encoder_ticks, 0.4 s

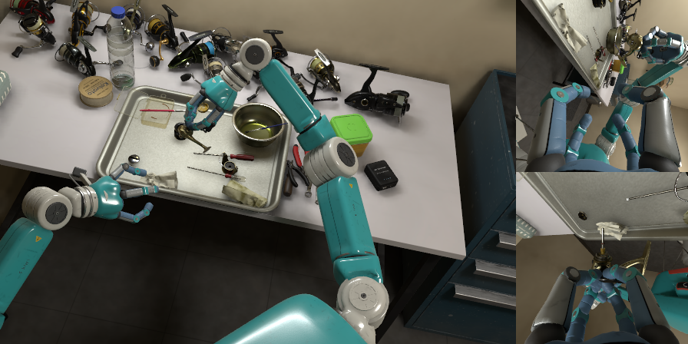R joints 106 54 -43 50 117 -99 -129, 633 -207 172, 3 72 -70, -96 23 19, 2, tips 0 -10 120, 11 0 121, 0 6 120, -5 0 121. L joints 95 45 -45 90 -63 53 21, 541 -38 138, 0 -92 -38, 78 -24 58, 55, tips 0 37 123, 31 0 122, 0 -31 122, -31 0 122. Torso joints 131. Camera -105 295 1097, 45 -46 -77, -58 -80 13
3257,2661,1562,2618,3384,926,584,2,0,-10,120,11,0,121,0,6,120,-5,0,121,3124,2555,1532,3074,1331,2652,2287,55,0,37,123,31,0,122,0,-31,122,-31,0,122,131

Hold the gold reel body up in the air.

3164,2705,1677,2707,3479,960,475,0,0,7,109,-16,1,101,0,-18,100,20,0,99,3002,2428,1615,3025,1417,2492,2281,58,0,35,123,36,0,123,0,-36,123,-36,0,123,131
